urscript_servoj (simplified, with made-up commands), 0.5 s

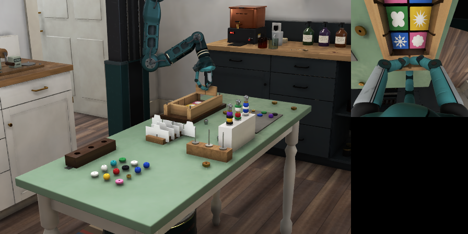R joints -43 -13 133 -34 -103 -119, 284 142 103, -3 7 -100, -87 49 6, 7, tips 0 -8 151, 8 5 150, -16 9 152. Torso joints 762. Base. Camera 1419 -1735 644, -55 78 -30, 82 57 -2
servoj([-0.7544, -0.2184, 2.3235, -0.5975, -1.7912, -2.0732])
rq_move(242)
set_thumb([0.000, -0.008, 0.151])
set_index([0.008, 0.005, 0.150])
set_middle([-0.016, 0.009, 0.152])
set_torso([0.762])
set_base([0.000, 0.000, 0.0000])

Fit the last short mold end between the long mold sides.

servoj([-0.7548, -0.2243, 2.3149, -0.5957, -1.7787, -2.0641])
rq_move(255)
set_thumb([-0.002, -0.001, 0.147])
set_index([0.000, 0.009, 0.148])
set_middle([0.002, -0.005, 0.140])
set_base([0.000, 0.000, -0.0001])
